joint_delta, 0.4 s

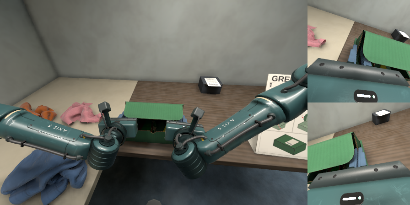R joints 101 22 -124 130 16 -102 129, 475 -102 121, 95 -12 -29, -14 -99 -4, 2. L joints 93 36 -116 131 2 -87 113, 494 104 123, 96 -7 -29, -6 -100 5, 13. Torso joints 310. Base. Head 0 36. Camera 117 0 454, 81 0 -59, 0 -100 0

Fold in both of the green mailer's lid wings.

R500498501497503500496498 L499503505526504475496499 B500500500
